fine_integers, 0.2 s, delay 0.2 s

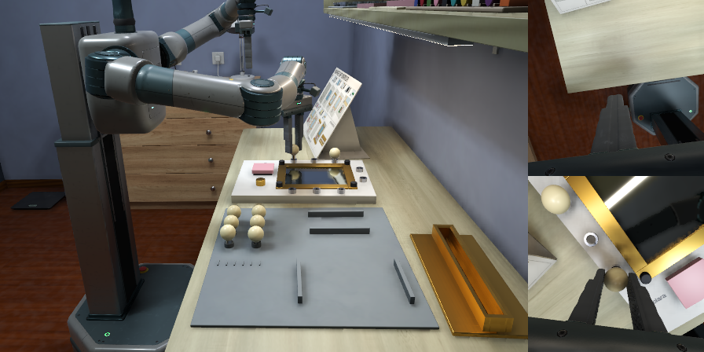R 570 -12 74, 0 0 -100, -72 -69 0, 34. L 403 340 301, 0 0 -100, 0 -100 0, 0. Base. Camera 557 -1406 512, -6 93 -36, 100 5 -3
57034,-1234,7420,28881,-12355,4,3387,40250,33963,30113,31377,55,44,0,0,0,0

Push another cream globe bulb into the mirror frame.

56988,-1170,6284,28890,-12362,-6,2490,40244,33983,30107,31391,53,41,20,3,-15,2
